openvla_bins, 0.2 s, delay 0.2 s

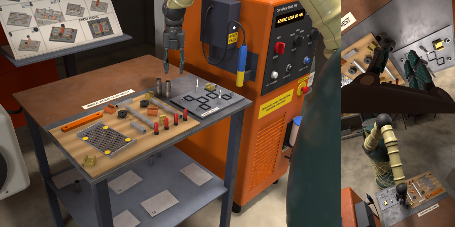R 14 -186 1300, 0 86 52, 100 3 -6, 46. Camera 646, -1 -86 -52

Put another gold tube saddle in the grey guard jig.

102 142 129 127 157 146 104
